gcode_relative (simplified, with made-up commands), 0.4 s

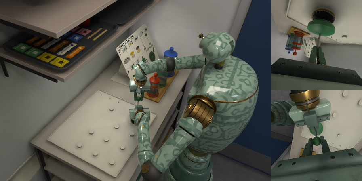R 404 68 199, 1 0 -100, 83 55 1, 26. L 405 64 115, 48 -74 -47, 84 54 0, 4. Base. Camera 5 1010 1165, 30 -68 -66, -89 -46 6

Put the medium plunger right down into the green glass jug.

T1 G91 G1 X0.4 Y-0.3 Z0.0 A0.0 B0.3 C0.1 S19.7
T2 G91 G1 X0.5 Y0.3 Z0.1 A0.1 B-0.2 C0.3 S44.3
